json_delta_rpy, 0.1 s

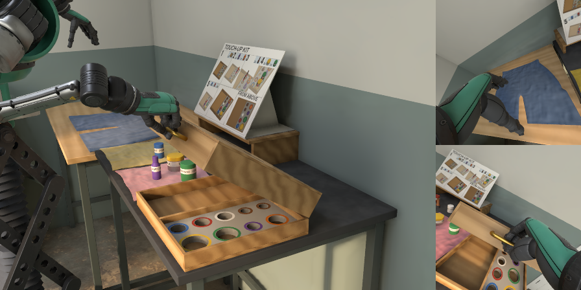R 148 -565 242, 41 13 -90, 89 -29 36, 0, tips 17 46 122, 23 54 125, 6 43 122, -10 43 56, -22 42 50. L 480 286 383, 0 0 -100, -100 1 0, 96, tips 15 12 123, 21 -106 124, 4 -106 125, -13 -107 122, -28 -104 102. Base. Camera -451 -1261 509, 70 64 -31, 66 -75 -3

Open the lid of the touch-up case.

{"right": {"position": {"x": 7.4, "y": -2.9, "z": 10.1}, "rotation": {"roll": 0.3, "pitch": 1.1, "yaw": 0.0}}}
